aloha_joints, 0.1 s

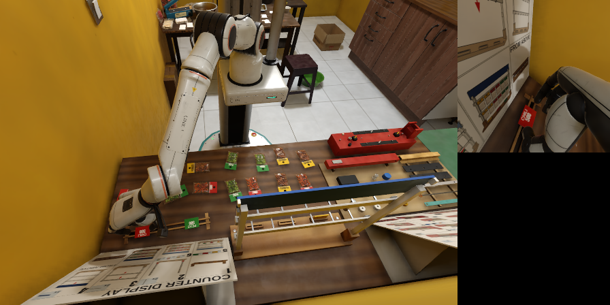R joints 28 61 65 143 -51 -73, 689 -464 31, 0 -2 -100, 5 -100 2, 36, tips 21 27 164, 21 107 166, 9 62 106, -14 57 94, -30 55 85. Torso joints 573. Base. Camera 940 -200 743, -60 9 -79, 13 99 1
[0.496, 1.062, 1.143, 2.496, -0.889, -1.276, 0.27, 0.021, 0.027, 0.164, 0.021, 0.107, 0.166, 0.009, 0.062, 0.106, -0.014, 0.057, 0.094, -0.030, 0.055, 0.085, 0.573, 0.000, 0.000, 0.000]

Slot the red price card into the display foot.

[0.496, 1.080, 1.139, 2.482, -0.879, -1.264, 0.26, 0.021, 0.027, 0.164, 0.022, 0.107, 0.166, 0.009, 0.062, 0.106, -0.014, 0.057, 0.093, -0.030, 0.055, 0.085, 0.573, 0.000, 0.000, 0.000]
